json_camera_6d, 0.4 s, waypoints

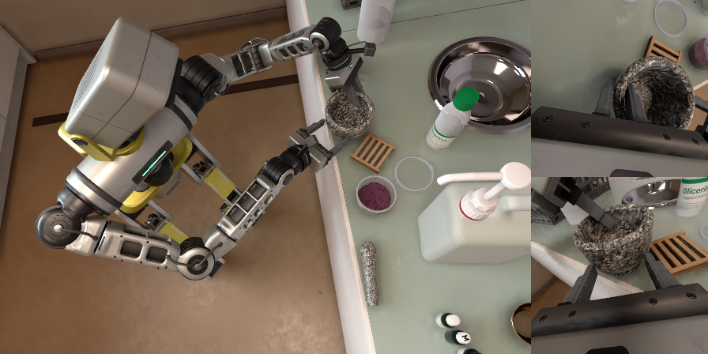R 182 -120 1018, 72 -52 46, 68 64 -34, 75. L 255 -216 1024, 53 62 58, -48 78 -39, 19. Camera 968, -12 -37 -92
{"right": {"position": [0.182, -0.120, 1.018], "rotation": [0.122, -0.563, -0.817, 0.684, 0.644, -0.342], "gripper": 0.075}, "left": {"position": [0.255, -0.216, 1.024], "rotation": [0.695, 0.072, -0.715, -0.484, 0.783, -0.391], "gripper": 0.019}}

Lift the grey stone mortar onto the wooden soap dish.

{"right": {"position": [0.182, -0.120, 1.018], "rotation": [0.124, -0.562, -0.818, 0.678, 0.650, -0.344], "gripper": 0.052}, "left": {"position": [0.255, -0.215, 1.022], "rotation": [0.702, 0.061, -0.709, -0.485, 0.771, -0.413], "gripper": 0.000}}
